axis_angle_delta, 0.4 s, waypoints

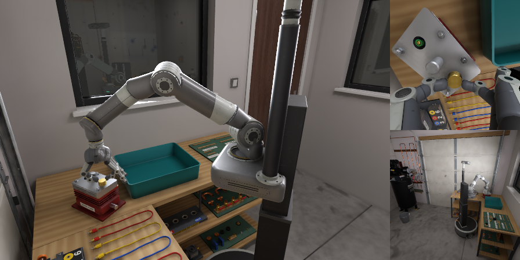R 664 236 166, 0 1 -100, -77 -64 0, 27, tips 0 -27 159, 30 102 174, 0 23 160, -30 100 174. Base. Camera -89 884 753, 37 -86 -35, -92 -40 0

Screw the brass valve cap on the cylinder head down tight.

position: 0.0 0.0 -0.1; rotation: -0.11 0.00 -0.99 2.9; gripper: 3.1; thumb: 0.0 -0.3 0.0; index: 0.0 0.1 0.0; middle: 0.0 0.2 0.0; ring: 0.0 0.2 -0.1
base: 0.0 0.0 0.0
